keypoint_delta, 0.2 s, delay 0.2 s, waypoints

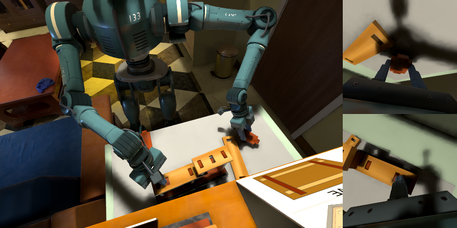R -70 568 115, 35 90 -25, -57 -1 -82, 0. L 297 656 332, 36 87 -34, 65 3 76, 49. Base. Camera 705, -6 82 57, 100 7 0

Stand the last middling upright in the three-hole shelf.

R500508498498502504499502504 L502441471443524516469512520 B500500500
